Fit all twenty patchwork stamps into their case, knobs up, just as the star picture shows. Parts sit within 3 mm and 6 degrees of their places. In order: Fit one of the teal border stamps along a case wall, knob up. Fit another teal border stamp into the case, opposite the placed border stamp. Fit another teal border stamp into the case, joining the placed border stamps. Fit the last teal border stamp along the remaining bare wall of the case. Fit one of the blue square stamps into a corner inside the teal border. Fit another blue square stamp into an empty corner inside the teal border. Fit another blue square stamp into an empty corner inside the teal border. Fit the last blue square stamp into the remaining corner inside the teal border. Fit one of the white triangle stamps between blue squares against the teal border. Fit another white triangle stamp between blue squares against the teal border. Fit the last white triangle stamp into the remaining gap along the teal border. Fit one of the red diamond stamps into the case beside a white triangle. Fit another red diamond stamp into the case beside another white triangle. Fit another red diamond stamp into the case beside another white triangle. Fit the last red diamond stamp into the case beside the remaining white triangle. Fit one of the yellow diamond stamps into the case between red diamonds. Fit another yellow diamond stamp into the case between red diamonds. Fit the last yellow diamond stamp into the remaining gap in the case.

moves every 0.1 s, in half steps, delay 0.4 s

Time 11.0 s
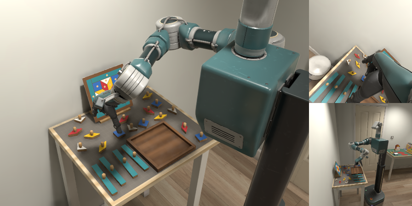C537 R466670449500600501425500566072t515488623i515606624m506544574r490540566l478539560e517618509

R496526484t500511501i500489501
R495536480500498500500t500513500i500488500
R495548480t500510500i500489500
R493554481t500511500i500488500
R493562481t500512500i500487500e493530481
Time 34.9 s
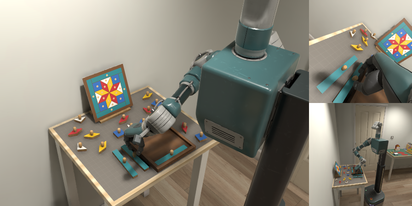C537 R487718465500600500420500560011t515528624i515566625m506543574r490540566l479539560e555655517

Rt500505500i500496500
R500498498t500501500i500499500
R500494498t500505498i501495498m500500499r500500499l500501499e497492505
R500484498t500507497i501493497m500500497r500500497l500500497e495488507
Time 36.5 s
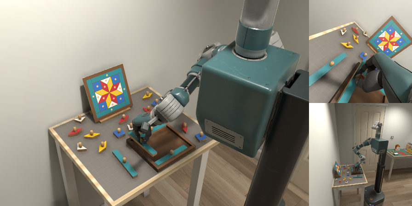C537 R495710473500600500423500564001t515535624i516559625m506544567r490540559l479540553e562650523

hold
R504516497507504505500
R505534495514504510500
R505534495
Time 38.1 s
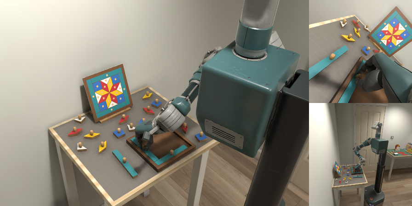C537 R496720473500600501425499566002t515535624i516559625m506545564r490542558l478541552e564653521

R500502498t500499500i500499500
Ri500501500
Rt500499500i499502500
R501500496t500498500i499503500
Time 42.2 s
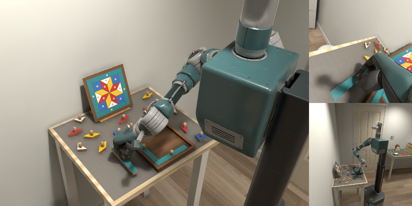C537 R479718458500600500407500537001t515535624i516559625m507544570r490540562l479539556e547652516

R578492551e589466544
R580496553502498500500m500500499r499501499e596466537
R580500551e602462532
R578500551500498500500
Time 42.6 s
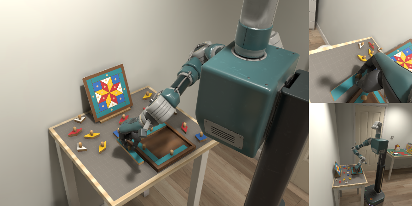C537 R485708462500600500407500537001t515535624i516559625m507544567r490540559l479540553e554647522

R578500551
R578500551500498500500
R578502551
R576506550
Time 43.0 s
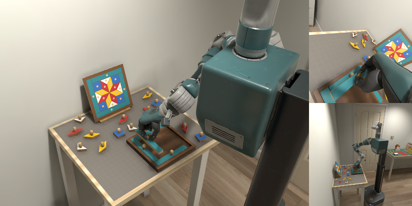C537 R500707473499600500407499536001t515535624i516559625m507544565r490541558l478541552e574639531

R560510540
R542512526500498498500
R520508513
R507502503502500500500
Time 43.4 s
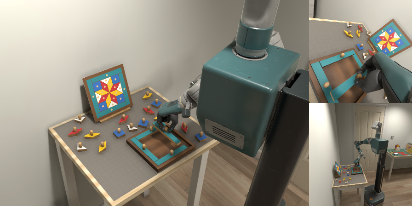C537 R517707485499600500406499534001t515535624i516559625m507544565r490541558l478541552e599629532

hold
hold
R499518496493500497500e490498503
R497536496487500494500
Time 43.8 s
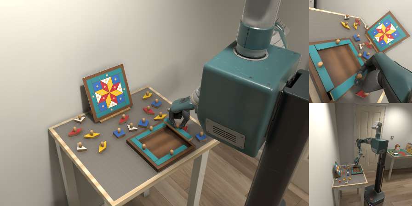C537 R529710493500600500406500533001t515535624i516559625m507544565r490541558l478541552e611623530

R496536499489500495500
R500526498
R502514500
R502506502502500502500
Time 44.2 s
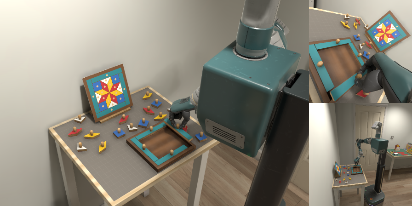C537 R530711493501600498406501534001t515535624i516559625m507544565r490541558l478541552e610623531

R502508502507500503500
R502512498509500507500
R501512494507500507500
R503506493507500505500
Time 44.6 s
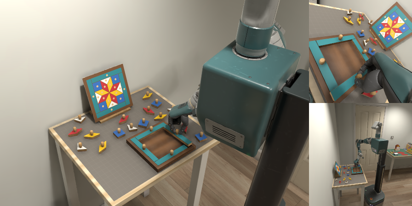C537 R529717493503600493406505533001t515535624i516559625m507544565r490541558l478541552e608625531

R503502495
hold
hold
R501500496t500503499i500496499
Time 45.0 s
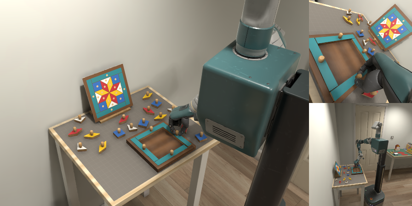C537 R529720493499600498406500534001t515535624i516559625m507544565r490541558l478541552e608627530

R501502496t500499500i500499500
Ri500501500
Rt500498500i500501500
Rt500498500i500502500
R500498498t500497500i499502500
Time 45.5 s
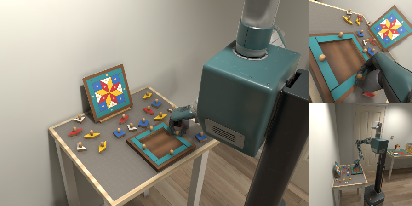C537 R530720493498600500406498533002t515535624i516560625m507544565r490541558l478541552e608628530

R500488498t500493500i499507499m500499503r500500502l500499502
R500478498i500506499m500498504r500500504l501498503
R500470498t500495500i500504500m499500507r500499503l501497503
R504466497r500500502l501498503
R516468498500494500500r500500502l500500502
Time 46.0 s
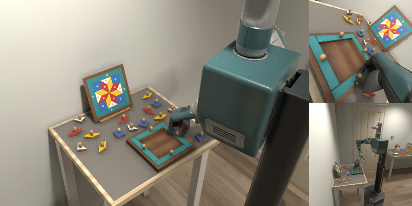C537 R530720493498600500406498533005t515533624i515563626m507544565r490541558l478541552e608628530

R533476501500490500500m500500502r500500502l500500502
R553488502500484500500m500500502r500500502
R569498504500478498500r500500502l500500502
R578506505502476498500r500500502
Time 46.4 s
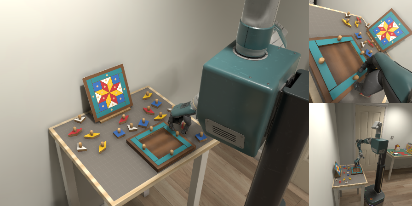C537 R530715493498600500406498534015t514526624i515569625m506543571r490541561l479538556e610625530

R574510506500476498500r500500502
R559514504500480498500l501501501
R540514500500486498500
R520510499
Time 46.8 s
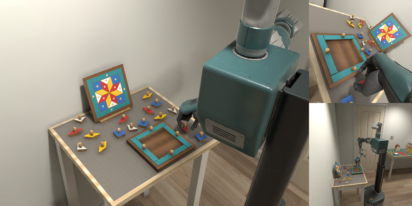C537 R541712494499600500403499522015t514526624i515569626m506543573r490541564l478538558e622616526

R506504499
hold
hold
hold
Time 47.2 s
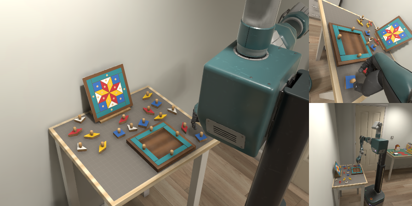C537 R554714495500600500400500508015t514526624i515569626m506543574r490541566l479539560e630608522

hold
hold
R498498500
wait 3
R498518498t501504500i500494500
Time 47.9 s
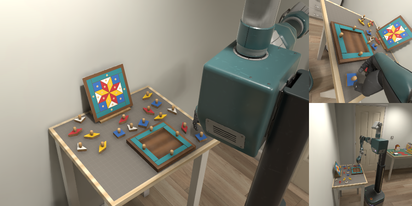C537 R555715495500600499400500507015t514526624i515569626m506543574r490541566l479539560e630608522

R498534498
R498534498t500504500i500494500
R497526496t500503500i501494500
R499514496t500503500i501494500
Rt500503500i501494500
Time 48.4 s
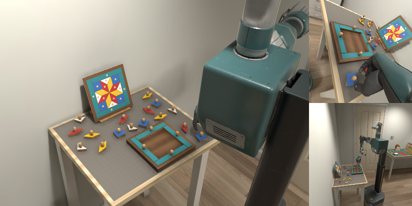C537 R554716496500600500400500507014t515527624i515568626m506543574r490541566l479539560e629609522

Rt500504500i500494500
Rt500501500i500497499
Rt501505498i501493497m500500499r500500499l500500499
R500494498t501507498i502492497m500500497r500500497l500500497
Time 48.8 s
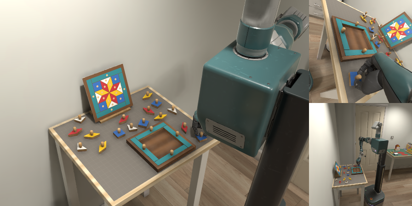C537 R554722496500600499400500507005t515531624i516560626m506543574r490541566l479539560e626613524

R500482498t501508498
R498470498i501493498m500500497r500500497l501500497
R500460498m500500497r500500497
R497454494m500500497l501501498
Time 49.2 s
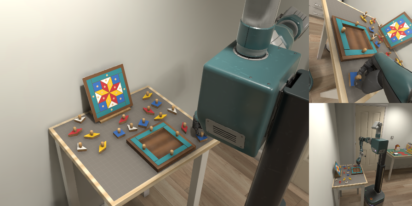C537 R554722496500600499400500507004t515532625i516557626m506543574r490541566l479539560e626613524

R482456490500496500500m500500497r500500497l500500498
R465462481500494500500
R443474470500490500500m500500497r500501498l500501498
R426486460500486500500
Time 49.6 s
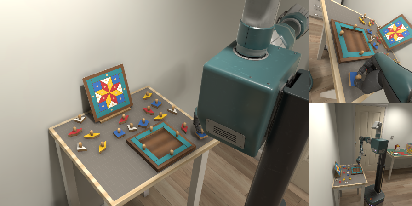C537 R554718496500600499400500507003t515532624i517557626m506544570r490541562l479539556e629609522

R417496457500484500500e434554536
R421502457500486502500m500501499r500501499l500501499e422550535
R437508467502490502500e433542526
R458512474500492500500
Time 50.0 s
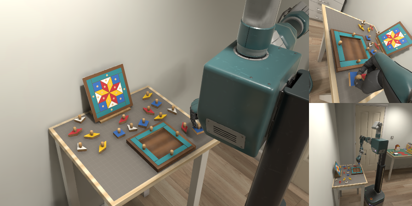C537 R547708492500600499400500503003t515532624i516557626m506544566r490541559l479540554e628609523

R480508485
R493502495
hold
hold
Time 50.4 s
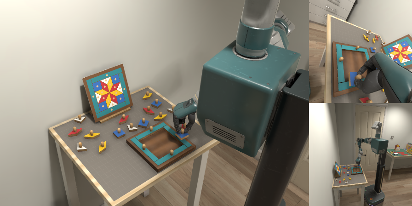C537 R531709484499600500400499493003t515532624i516557626m506545565r490542558l478541552e613620530

hold
hold
R501500496
hold
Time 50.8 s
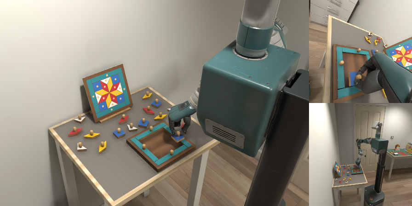C537 R528710482500600499400500491003t515532624i516557626m506545564r490542558l478542552e610623531

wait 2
R500512498502494500500
R497524496502490500500
R497528496500492500500
R500528498
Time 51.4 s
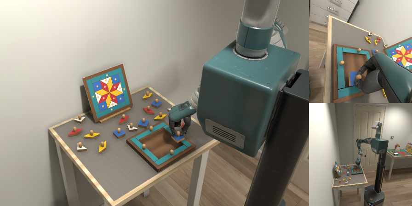C537 R528710482499600499400499491003t515532624i516557626m506545564r490542558l478542552e610623531

R500524498
R499520496
R502516498
R504514497
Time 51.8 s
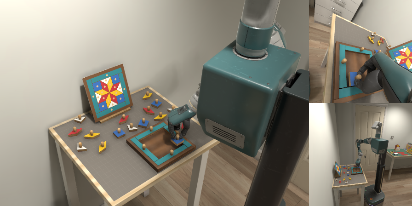C537 R528715482500600500401500485003t515532624i516557626m506545564r490542558l478542552e608625531

hold
R501502496
hold
R500500498
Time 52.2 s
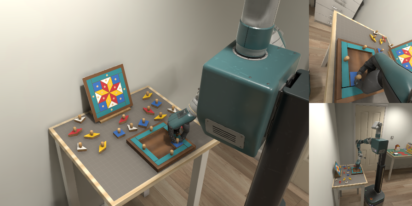C537 R528719482500600500401500485003t515532624i516557626m506545564r490542558l478542552e606627531

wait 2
Rt500504499i500496499
R500502498t499500500i500500501
Rt500499500i500501500
Rt500498500i500501499
Rt500498500i500503499
R502498498t501497500i500503500
R502490498t500492500i499512500m500500502r500500502l500499502
R501478496t500494500i499510500
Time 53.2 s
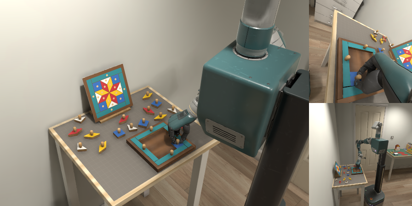C537 R528720482499600500401499485004t515531624i516557627m506545564r490542558l478542552e606628530

R499468496t500498500i499506500m500498505r500497504l501498503
R498464500t500501500m500499504r500497504l501498503
R495470519500502500500l500499502
R488480540m500500502r500500502l500500502
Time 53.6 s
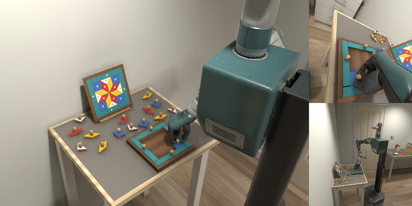C537 R529720482500600500401500485009t515528624i516560626m506545565r490542558l478541552e607627530

R480490570500504500500m500500502r500500502l500500502
R473496593500506500500m500500502
R470498603500508500500m500500502r500501501l500500502e493466509
R470498603500508500500m500500502r500501501e485470510
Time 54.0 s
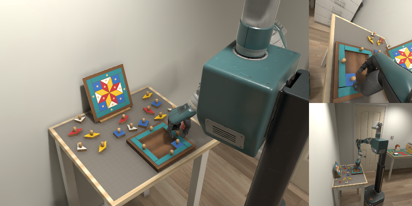C537 R528713484500600500401499486016t515525624i515569626m506544570r490539563l479539556e609623531

R470498601502506500500m500500502
R472500599500506500500
R470498599500508500500e467480513
R470498601502508500500e465488511
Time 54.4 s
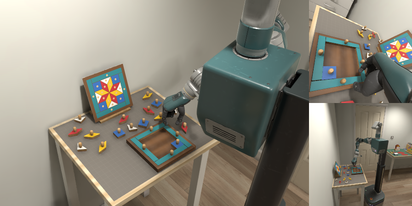C537 R523712502500600499400500490016t515525624i515569626m506543572r490539565l479539558e609617532

R472504599502506500500e469500509
R471508595500506500500e474524504
R476512574500506500500e480532501
R485514551e484524500
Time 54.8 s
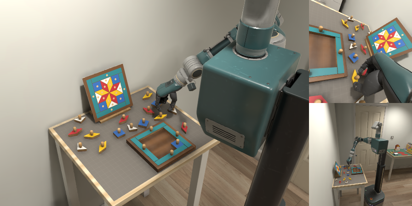C537 R516712525500600499400500495016t515525624i515569626m506543574r490540566l478539559e603612534

R492508525e486514502
hold
R499498496
hold
